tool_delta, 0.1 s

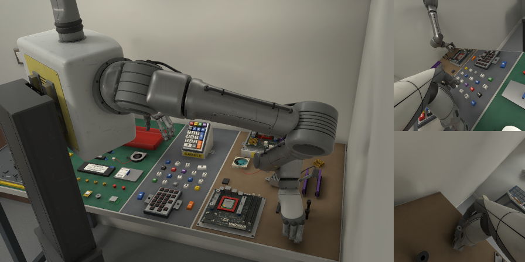R 239 876 817, 0 100 -2, -9 -2 -100, 0, tips 18 43 123, 18 69 124, 6 46 80, -11 44 71. L -215 747 1274, 0 100 0, -76 0 65, 104, tips 9 10 133, 25 -112 135, 7 -113 135, -11 -113 131. Base. Camera 880, -4 51 86, 100 7 0

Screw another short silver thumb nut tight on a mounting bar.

R500499502500500500500t500503498i500496498m500501499r500500499 L500500500500500500500 B500500500
